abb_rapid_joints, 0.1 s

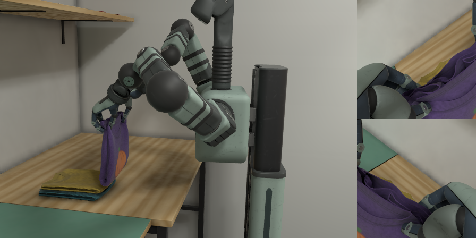R joints 155 9 74 124 56 -10 42, 381 50 236, 3 31 -95, 99 -10 0, 4, tips 12 33 104, 16 48 106, 3 49 105, -11 48 101. L joints 140 63 84 136 72 -13 -7, 393 165 237, -3 -31 -95, -99 10 0, 3, tips 13 -34 103, 18 -49 105, 3 -49 105, -10 -48 101. Torso joints 595. Base. Camera 81 1280 497, 9 -98 -20, -100 -9 2
T_ROB_R: MoveAbsJ [155.3,8.9,73.7,124.1,56.0,-9.8,42.4], vmax, fine, tool0;
T_ROB_R: g_MoveTo 3.6;
T_ROB_R: Set_thumb [11.9,32.6,103.9];
T_ROB_R: Set_index [16.1,48.2,105.5];
T_ROB_R: Set_middle [3.2,49.4,105.0];
T_ROB_R: Set_ring [-10.7,48.4,101.1];
T_ROB_L: MoveAbsJ [140.4,62.6,83.6,136.2,71.7,-12.7,-7.1], vmax, fine, tool0;
T_ROB_L: g_MoveTo 2.7;
T_ROB_L: Set_thumb [13.2,-33.8,103.0];
T_ROB_L: Set_index [18.0,-48.6,105.0];
T_ROB_L: Set_middle [3.2,-49.5,104.7];
T_ROB_L: Set_ring [-10.1,-47.8,101.0];
Set_torso [595.3];
Set_base [0.0,0.0,0.0];

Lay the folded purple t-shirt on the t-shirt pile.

T_ROB_R: MoveAbsJ [154.5,8.2,73.2,123.8,55.7,-9.0,43.1], vmax, fine, tool0;
T_ROB_R: g_MoveTo 0.0;
T_ROB_R: Set_thumb [14.8,52.0,95.6];
T_ROB_R: Set_index [16.4,34.3,99.7];
T_ROB_R: Set_middle [3.9,44.2,102.1];
T_ROB_R: Set_ring [-10.6,48.6,101.3];
T_ROB_L: MoveAbsJ [139.4,62.7,82.8,135.1,71.2,-12.5,-9.0], vmax, fine, tool0;
T_ROB_L: g_MoveTo 0.0;
T_ROB_L: Set_thumb [14.8,-49.6,96.2];
T_ROB_L: Set_index [17.0,-36.7,100.2];
T_ROB_L: Set_middle [3.8,-44.3,102.8];
T_ROB_L: Set_ring [-9.9,-47.8,101.3];
